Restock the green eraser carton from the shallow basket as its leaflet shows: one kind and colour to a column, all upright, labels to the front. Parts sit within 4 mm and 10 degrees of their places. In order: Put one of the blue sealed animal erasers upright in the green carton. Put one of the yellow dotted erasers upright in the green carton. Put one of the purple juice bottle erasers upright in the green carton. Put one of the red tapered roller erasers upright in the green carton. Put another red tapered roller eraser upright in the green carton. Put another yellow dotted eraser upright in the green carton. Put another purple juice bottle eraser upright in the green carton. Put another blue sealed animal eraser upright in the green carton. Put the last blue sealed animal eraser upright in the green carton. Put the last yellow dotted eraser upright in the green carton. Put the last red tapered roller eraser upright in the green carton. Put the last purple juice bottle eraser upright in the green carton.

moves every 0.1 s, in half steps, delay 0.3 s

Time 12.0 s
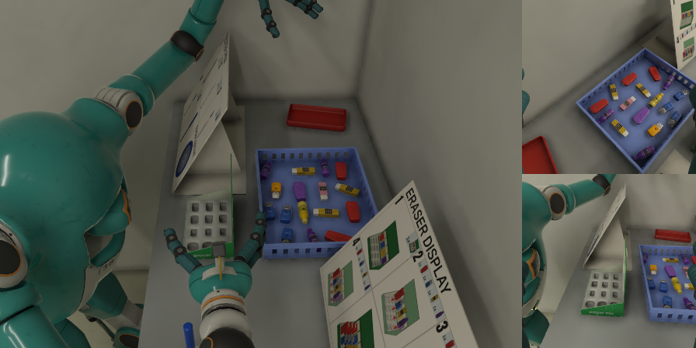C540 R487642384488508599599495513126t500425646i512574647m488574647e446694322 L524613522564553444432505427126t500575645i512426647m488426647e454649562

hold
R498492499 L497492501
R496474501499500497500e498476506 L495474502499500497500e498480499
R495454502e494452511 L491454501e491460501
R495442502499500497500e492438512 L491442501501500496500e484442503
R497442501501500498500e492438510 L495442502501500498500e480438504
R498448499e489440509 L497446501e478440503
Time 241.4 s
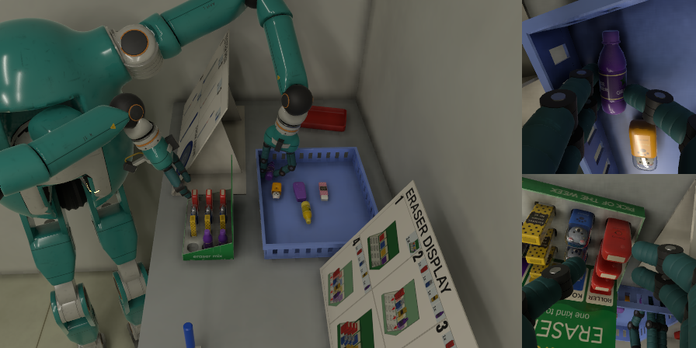C540 R461688461540591505470508595036t500473645i512526646m488526647e383638407 L511705498475597507593526473016t500520643i512486657m488488656e502604549

L507488498
L510466497
L510446497
L510434497
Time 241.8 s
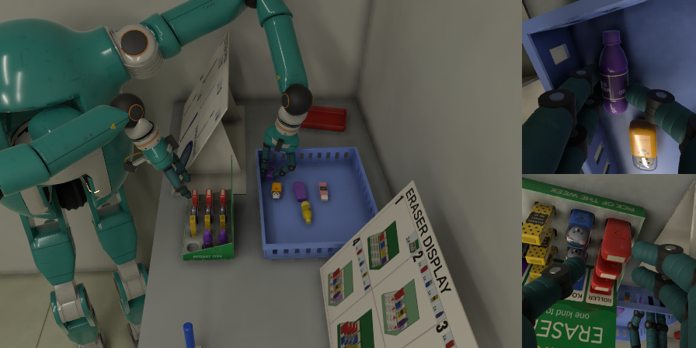C540 R461688461540591505470508595036t500473645i512526646m488526647e383638407 L511705498475597507593526473016t500522644i512486656m488490656e501604549

L510434497
L505458498
hold
L500500500
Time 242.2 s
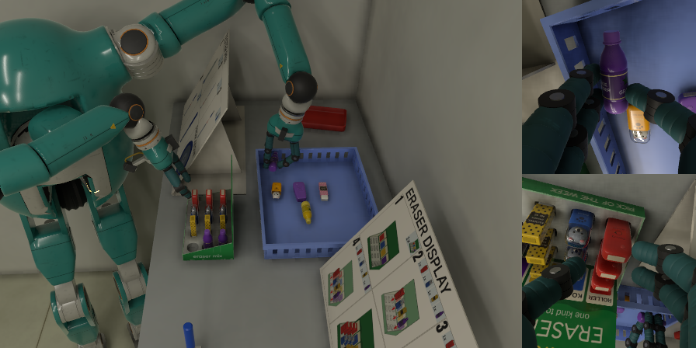C540 R461688461540591505470508595036t500473645i512526646m488526647e383638407 L513695497475597507593526473016t500522644i512486656m488490656e499601552

hold
R500498500t500504500i500496500m500496500 L500498500
R494492498t500505500i500495500m500495500 L499490497497504501500
R492484493501502498500t500505500m500495500 L497482490494512500500
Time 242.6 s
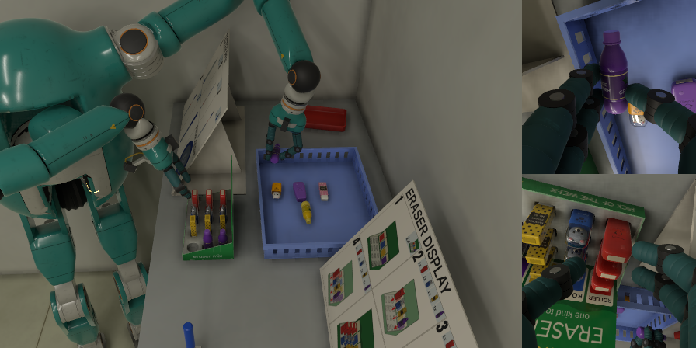C540 R461688461540591505470508595036t500473645i512526646m488526647e383638407 L514689497475597507593526473016t500522644i512486656m488490656e498600553

R496476482506506496500t500501500i500499500m500499500 L496476473484528499500
R504470470508510494500t500505499i500496499m500496499 L494472456474546495500e497506508
R514470458511514493500t500502500i500499500m500499500 L492474442467562493500
R522470453513516494500t500505499i500497499m500496499 L492480436463572490500
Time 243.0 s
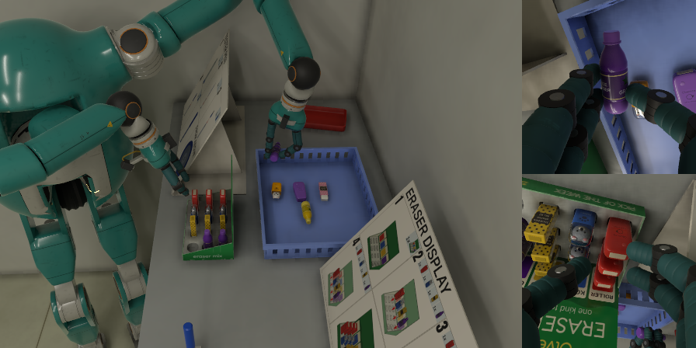C540 R460686460541591505471508595027t500477645i512522646m488521647e382637406 L513687495475597505591525466016t500522644i512486656m488490656e497600553

R525472451515516493500t500501500i500500501m500499500 L490482435462574487500
R525472451515514493500t500499501m500500501 L491480434463574485500
R525472451515514493500t500498501m500501501 L491480434464574481500
R525472451515516493500 L491482434465574478500
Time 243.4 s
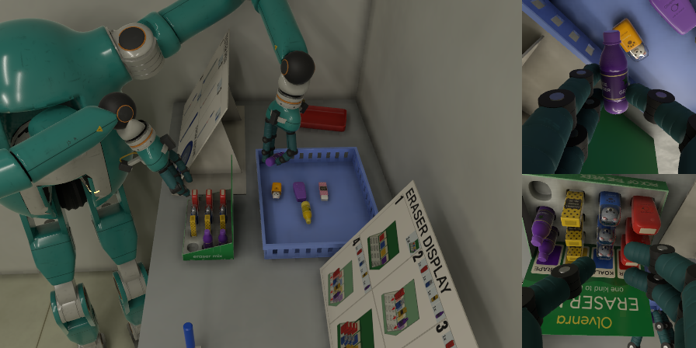C540 R463679451547588509481500598021t500481645i512519646m488519646e378637402 L512681482480598491564506424016t500522644i512486656m488490656e497601554

R525474451515516493500 L490482435467572474500
R525474451515514494500 L490482435468572470500
R525472451515514494500 L491480434469572466500
R525472451515514493500 L491482434470570464500
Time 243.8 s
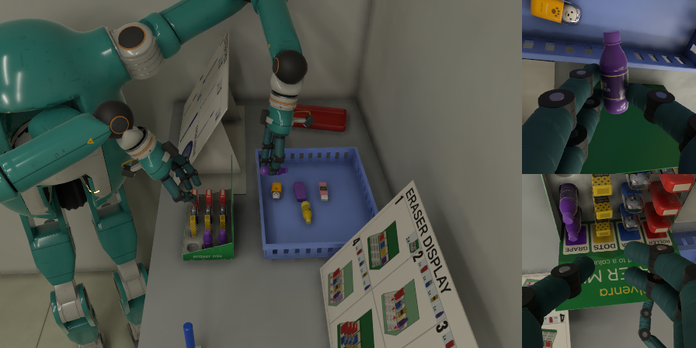C540 R468673441553584513492489599023t500480646i512520647m488520647e374638399 L510677468485596475513477404016t500522644i512486656m488490656e499602552

R525472451515514493500 L491482434471568462500
R525472451517514493500 L491482434472568459500
R525472451517514493500 L491482434473568455500
R525474451516514495500 L490482435476566452500
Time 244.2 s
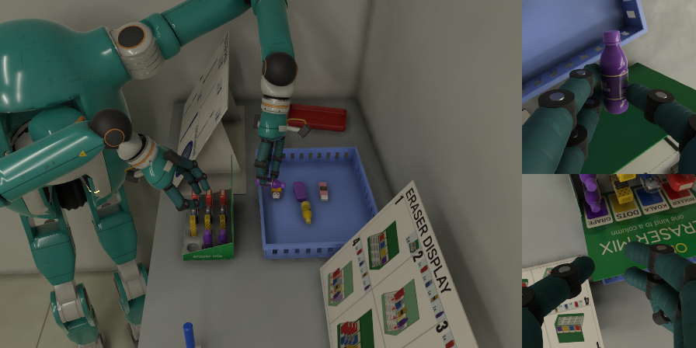C540 R473668431557580516501480598023t500480646i512520647m488520647e372639398 L508674455490592461462461416016t500522644i512486656m488490656e501603549

R527472452516514495500 L491482434477562450500
R526472454516514495500 L491482434478560448500
R524474453518512496500 L490484435479560444500
R525472451518512496500 L490482435480558442500
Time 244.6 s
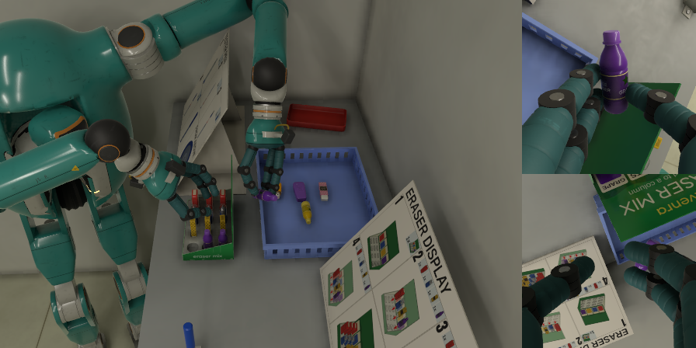C540 R478662420563575520510467594023t500480646i512520647m488520647e372639397 L506669440496585447416468456016t500522644i512486656m488490656e504604544

R524474453516512495500 L492484436481554443500
R526478460515512494500 L493484441485548446500e512508464
R529492472512508496500 L494488456489536458500e508502471
R530504487508506496500 L497490472493522472500
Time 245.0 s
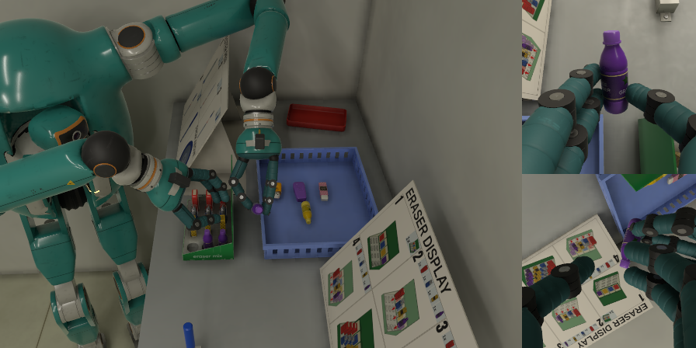C540 R485655409568570524518453586023t500480646i512520647m488520647e374637399 L503665423503574433401509506016t500522644i512486656m488490656e507607537

R530522500504504499500 L499502489496510486500
R529520508
R521518507 L500498500
R513514505
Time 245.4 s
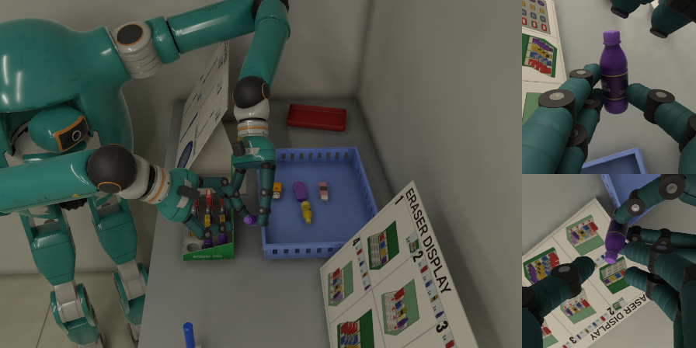C540 R491654404571566526521445581023t500480646i512520647m488520647e378636402 L502663415505567426411537527016t500522644i512486656m488490656e509608531

R506506502
hold
R500500500
hold
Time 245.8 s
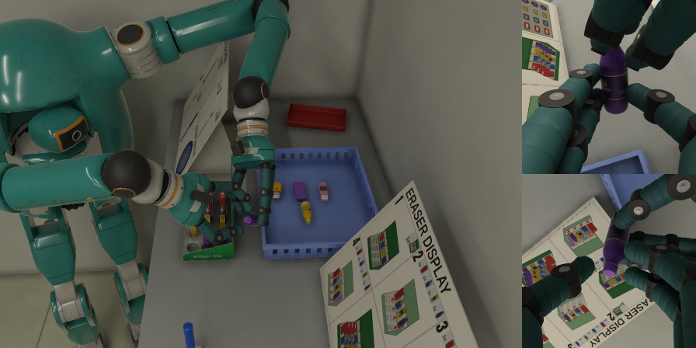C540 R495657405571566526521445581023t500480646i512520647m488520647e382636406 L502662414506567426411538527016t500522644i512486656m488490656e509608531

Rt500503500i500496500m500497500
R504504501499498497500t500504499i500497499m500497499
R506506502499498496500t500503500i500497500m500497500
R506504502t500503499i500497499m500497499
Rt500499500i500499500m500501500
Rt500499500m500499500
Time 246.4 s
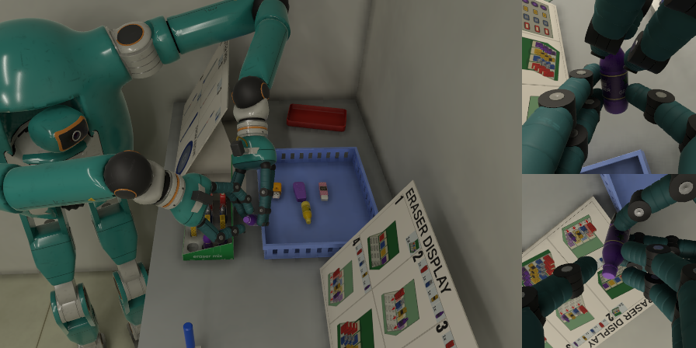C540 R495658405572565526520446581018t500482645i512517647m488517646e383636407 L502662414506567426411538527016t500522644i512486656m488490656e509608531

Rm500500501
Rt500504501m500497501
Rt500508498m500493497
Rt500509497m500493497
Rt500509496m500493497
Rt500509497m500493497
